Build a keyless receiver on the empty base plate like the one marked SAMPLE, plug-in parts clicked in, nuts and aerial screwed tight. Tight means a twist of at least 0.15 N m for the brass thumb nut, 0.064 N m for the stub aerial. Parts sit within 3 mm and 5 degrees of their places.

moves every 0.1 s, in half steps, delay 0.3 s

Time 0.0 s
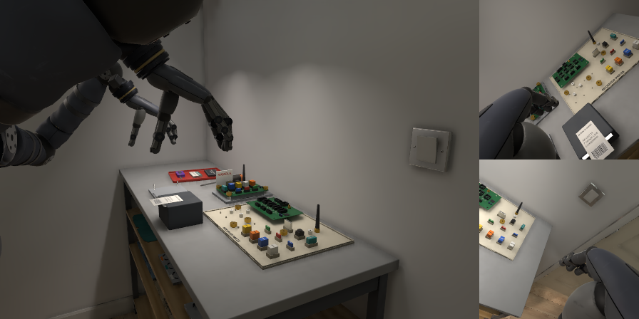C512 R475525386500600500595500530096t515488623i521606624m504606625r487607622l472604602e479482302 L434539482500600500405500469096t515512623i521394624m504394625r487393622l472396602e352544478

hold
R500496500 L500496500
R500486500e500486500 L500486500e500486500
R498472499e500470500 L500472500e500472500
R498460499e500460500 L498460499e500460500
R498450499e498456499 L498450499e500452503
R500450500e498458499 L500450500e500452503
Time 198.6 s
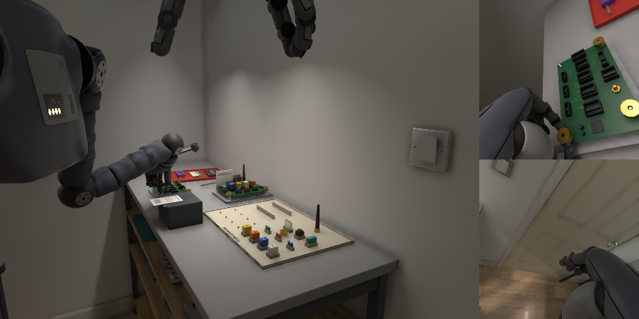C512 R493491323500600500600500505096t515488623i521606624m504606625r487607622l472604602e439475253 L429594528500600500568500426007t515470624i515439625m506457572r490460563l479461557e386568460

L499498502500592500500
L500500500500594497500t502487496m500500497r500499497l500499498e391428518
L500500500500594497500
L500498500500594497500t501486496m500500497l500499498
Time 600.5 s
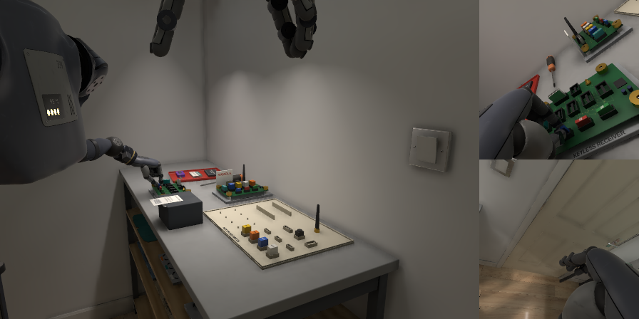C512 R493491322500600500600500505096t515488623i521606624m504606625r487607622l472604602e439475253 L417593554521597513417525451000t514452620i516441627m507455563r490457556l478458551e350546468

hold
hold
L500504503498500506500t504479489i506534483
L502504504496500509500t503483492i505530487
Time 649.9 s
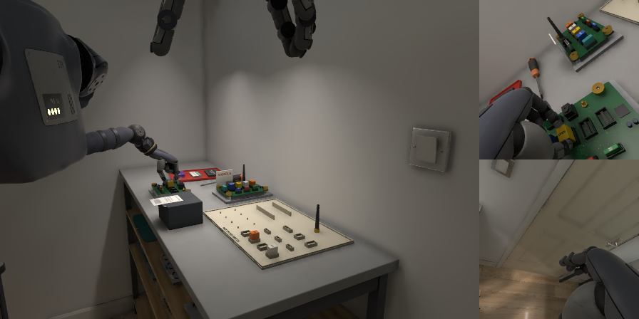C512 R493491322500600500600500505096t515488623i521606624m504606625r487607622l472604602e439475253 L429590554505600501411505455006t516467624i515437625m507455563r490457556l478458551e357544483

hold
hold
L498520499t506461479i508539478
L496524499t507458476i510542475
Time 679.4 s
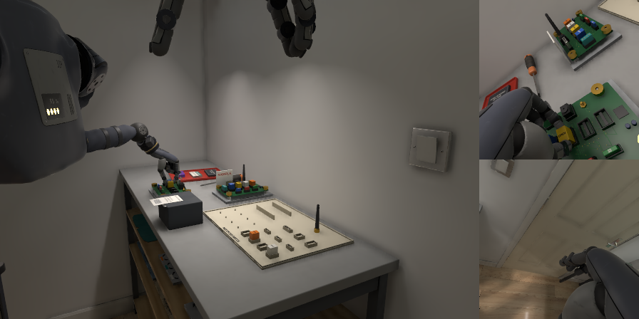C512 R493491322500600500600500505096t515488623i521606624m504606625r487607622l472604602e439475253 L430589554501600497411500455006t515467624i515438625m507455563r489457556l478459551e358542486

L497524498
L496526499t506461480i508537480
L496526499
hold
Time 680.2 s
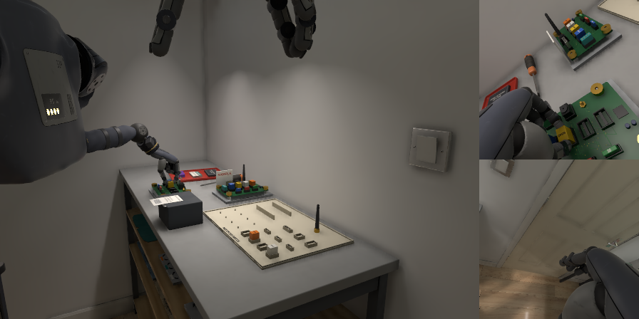C512 R493491322500600500600500505096t515488623i521606624m504606625r487607622l472604602e439475253 L430590554501600497411500455006t515467624i515437625m507455563r489457556l478459551e358542485

L490534497
Lt507462477
hold
Lt507465479
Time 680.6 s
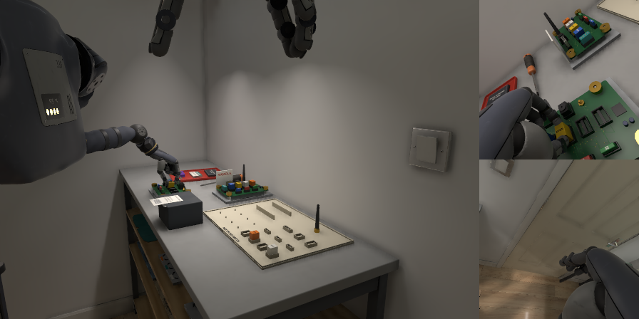C512 R493491322500600500600500505096t515488623i521606624m504606625r487607622l472604602e439475253 L429591554501600498411500455002t514460621i514431625m507455563r489457556l478459551e357542485

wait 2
L493530500499500502500
L491530498498500499500
L490532497498498499500
L488532499t507468480i511553473
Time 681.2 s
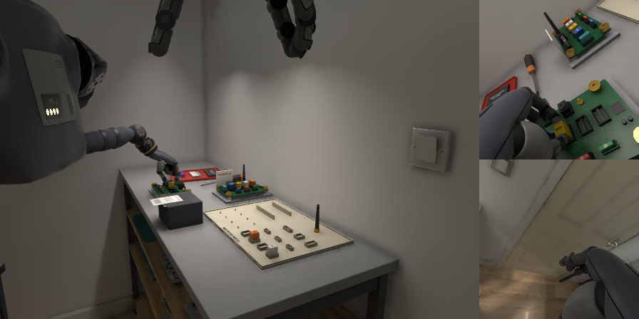C512 R493491322500600500600500505096t515488623i521606624m504606625r487607622l472604602e439475253 L429591553502600498411501455001t514458621i514429625m507455563r489457556l478459551e357543484

L490532500498500503500
L493530500
Lt507471482i511555473
hold
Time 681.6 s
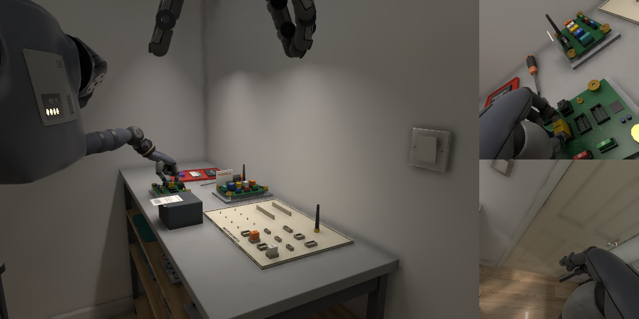C512 R493491322500600500600500505096t515488623i521606624m504606625r487607622l472604602e439475253 L428591553505600500411504454000t514455619i514425625m507455563r489457556l478459551e356544482

L494528501t507472483
L496522499t507473484i511554475
L496514499t506474485i510553476
L497508500
L497504498
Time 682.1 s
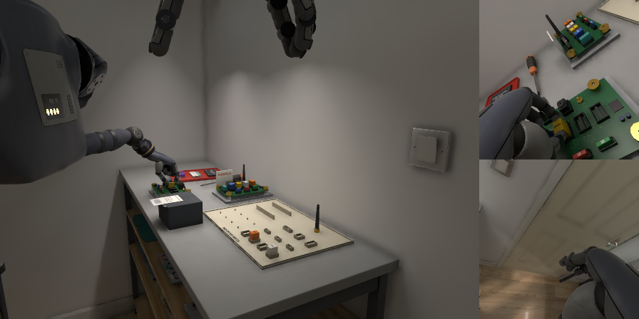C512 R493491322500600500600500505096t515488623i521606624m504606625r487607622l472604602e439475253 L428591553505600500411505455000t514454619i514425625m507455563r489457556l478459551e356544481

L497502498i510551477
hold
hold
L500502500t506476487i509549480
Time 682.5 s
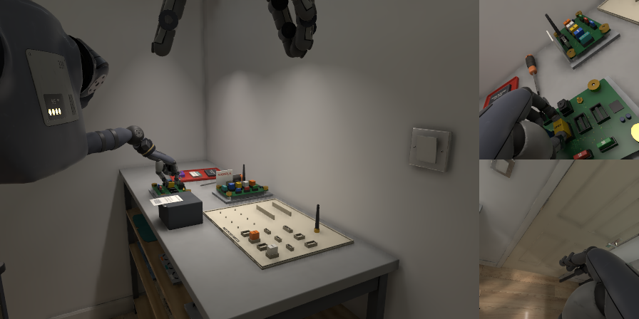C512 R493491323500600500600500505096t515488623i521606624m504606625r487607622l472604602e439475253 L428591553504600499411503455000t514455620i514425625m507455563r489457556l478459551e355543482

L502502501t504483492i507542486m500500499l500499500
L505500504t503490496i505534491l500499499
L506500502t502494498i503522496
L505500504t501495498i501505499l500501500
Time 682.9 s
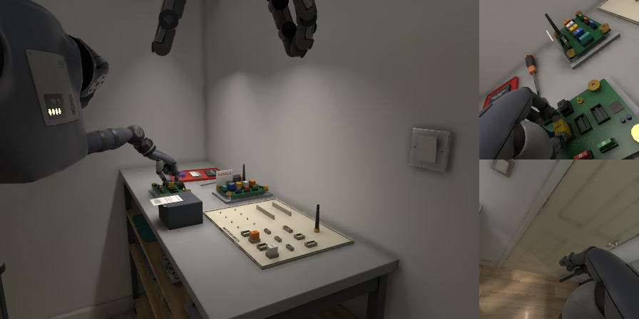C512 R493491323500600500600500505096t515488623i521606624m504606625r487607622l472604602e439475253 L428591553504600498411503455001t514457621i515427626m507455563r489457556l478458551e356543482

L503500502t500495498i500495499m500500501
L506500502t500497498i500493499
L508498503t500499499i500494500
Lt500500499i500495500
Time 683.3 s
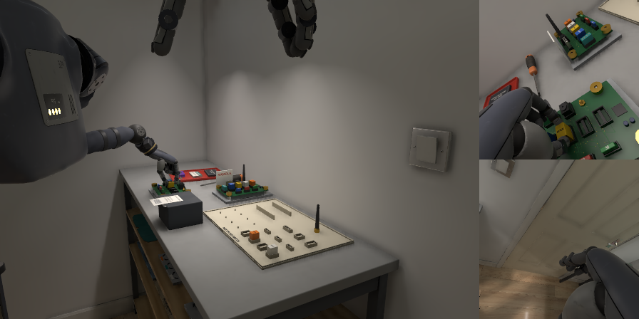C512 R493491323500600500600500505096t515488623i521606624m504606625r487607622l472604602e439475253 L429590554503600498411502454005t514461622i515428626m507455562r489457555l477458550e356543484

Li500499500
Li500503500
Lt500496498i500505500
L502498501
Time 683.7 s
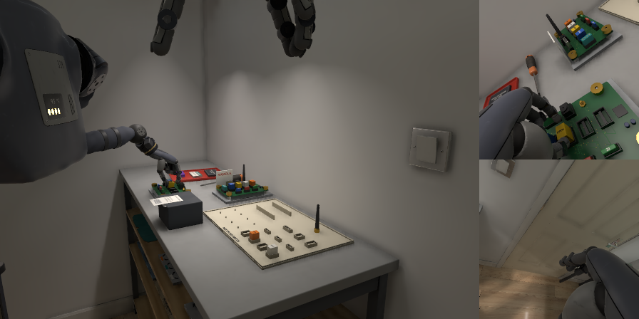C512 R493491323500600500600500505096t515488623i521606624m504606625r487607622l472604602e439475253 L429590554503600498411502454010t514464622i515422626m507455563r489457555l477459550e357543484

L498492499t500495498
L496484499t501494498
L497480498
L497478498t501510504i500505500m499501511r501503511l502502509
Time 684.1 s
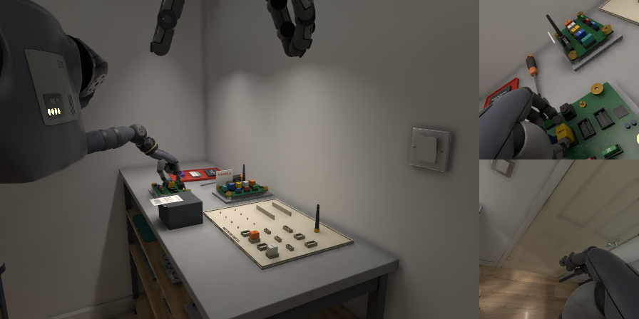C512 R493491323500600500600500505096t515488623i521606624m504606625r487607622l472604602e439475253 L430590554503600498411502454008t514464621i515427626m507455563r489457555l477459550e357543484

L497484500502502501500t501513505i501506500
L497494500502504504500t501512504i501506500
L497500500502504504500i500506500m500500503
L499502502502504504500t500502500i500506500
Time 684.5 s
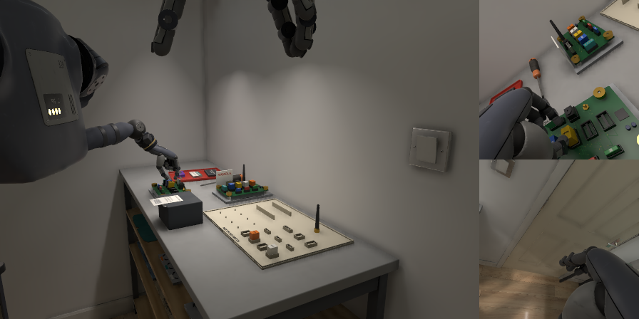C512 R493491323500600500600500505096t515488623i521606624m504606625r487607622l472604602e439475253 L429585554503600498411502455007t514465622i515429626m506456569r490459561l478460555e356541484

L499502502i500506500
L499502502i501506500
L498502499i501506500
Li501506500
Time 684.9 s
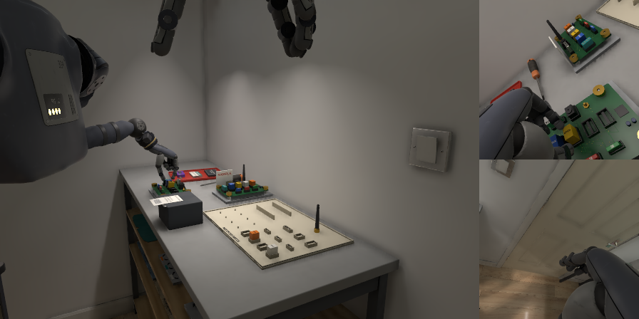C512 R493491323500600500600500505096t515488623i521606624m504606625r487607622l472604602e439475253 L429585554500600500410500457011t515473625i515437626m506457574r490460566l479461559e355540485

Li500506500
Li500506499
Lt500494499i500505498r500500499
Lt501485497i502513495m500500498r500500497l500500498
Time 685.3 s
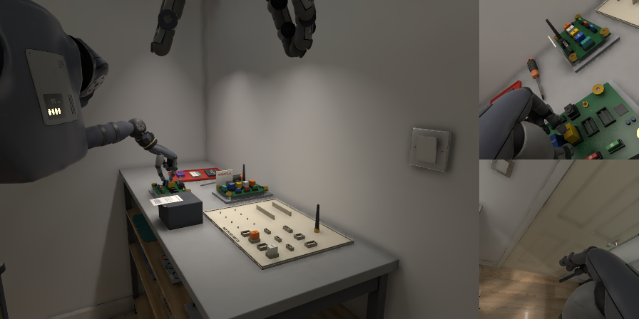C512 R493491323500600500600500505096t515488623i521606624m504606625r487607622l472604602e439475253 L428585554500600500410500457007t515473624i516444626m506457574r490460566l479461559e355540485

Lt500495500i500501500m500500501r499500500l500500501
Lt500498501m500500501r500500501l500500501
Lt499498501m500500501
L500502500t500496501
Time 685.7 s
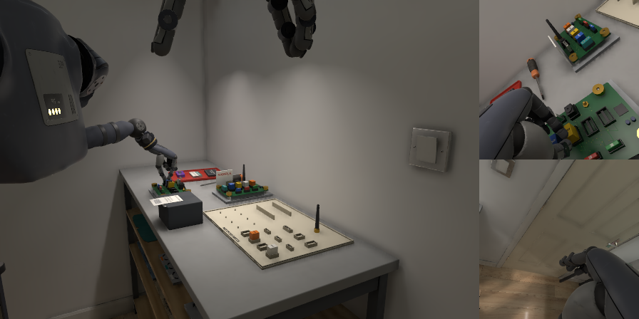C512 R493491323500600500600500505096t515488623i521606624m504606625r487607622l472604602e439475253 L428585554500600500410500457000t515465623i517453623m506457573r490460565l479461558e355540485

L500506500t500495500
L500510500t500494500
L499512502t500494498i500503499
L499512502t502484494i503514494m500500498r500500498l500500498
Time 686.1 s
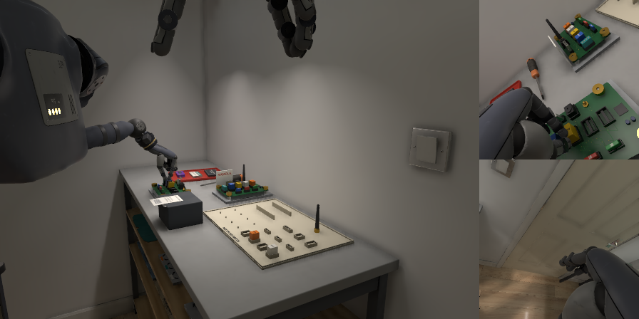C512 R493491323500600500600500505096t515488623i521606624m504606625r487607622l472604602e439475253 L428586554500600500410500457000t515463625i517450625m506457574r490460566l479461560e355540485

L496514499t502484494i503515494m500500497r500500497l501500497
L494518498t500494498i500506498m500500497
L494522498t500497499i497502499m500500497r500500497l501500497
L494524498m500500497r500500497
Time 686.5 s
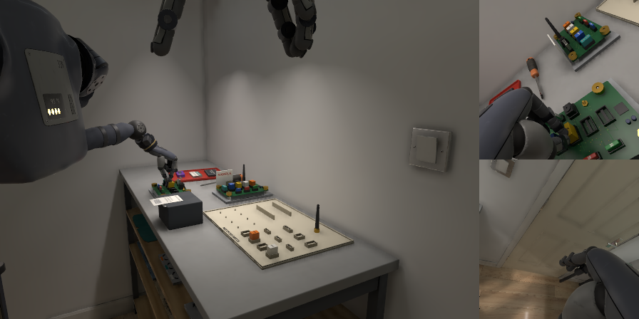C512 R493491322500600500600500505096t515488623i521606624m504606625r487607622l472604602e439475253 L428587554501600501410501457000t515459624i521451625m506457573r490460564l479461558e356541485

Lt501495498i499500500m500500497l500500498
Lt501495498r499499498l499499499
hold
Lt501495498i500499500
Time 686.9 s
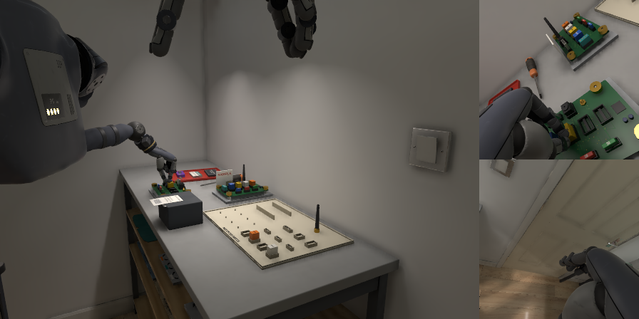C512 R493491322500600500600500505096t515488623i521606624m504606625r487607622l472604602e439475253 L428588553501600501410501457000t514462625i518452624m506456569r491460561l479461555e356541484

L493516502r500499500
L494506501l501500500
L497496500
L499486502
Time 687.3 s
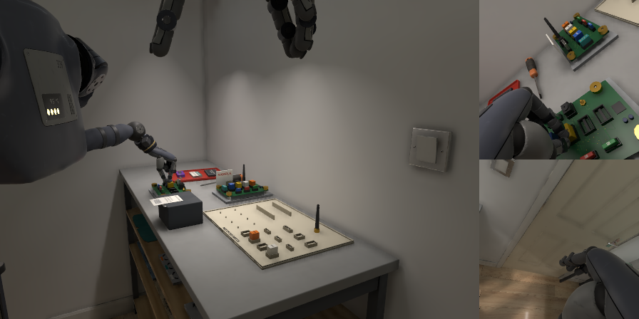C512 R493491322500600500600500505096t515488623i521606624m504606625r487607622l472604602e439475253 L428588553501600500410501457000t514462624i518452624m506457568r490459560l478460555e355541484

L500474500t501497499i500501500
L506464492t501503500i500494501m500500502r500500502l500500501
L515462476t501513501i499483502m500500505r500502503l500500502
L536468449t501519501i498478501m500500506r500502504
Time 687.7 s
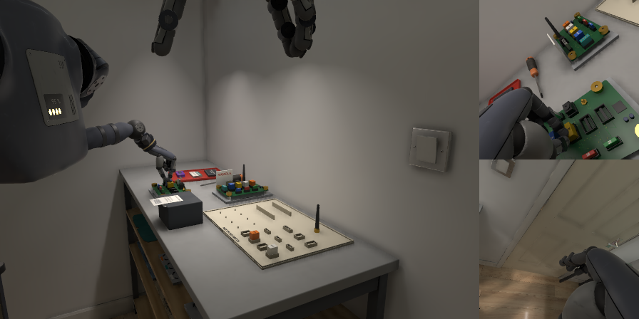C512 R493491323500600500600500505096t515488623i521606624m504606625r487607622l472604602e439475253 L427585554500600500410500457000t514461623i518450625m506457568r490459560l479460555e354540484

L553476427i498482500r500501503l500500502
L561484416t500508500i498491499r500500502
L563488410l500500502
L564490408500498500500i499500500r500499501
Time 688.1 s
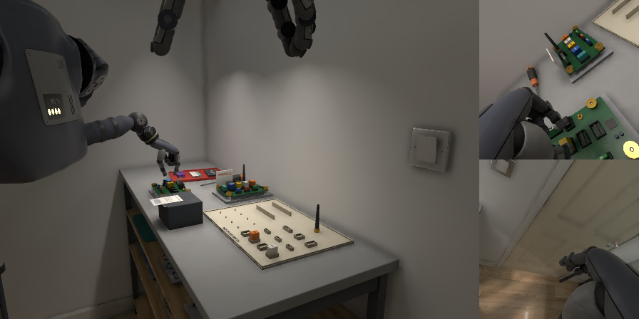C512 R493491323500600500600500505096t515488623i521606624m504606625r487607622l472604602e439475253 L433578546500600500410500457016t515475624i517432627m506457573r490460564l478460556e353539484

L563494410i500501500l500501501
L563496410t500499500
L563498410
L562498411l501501501
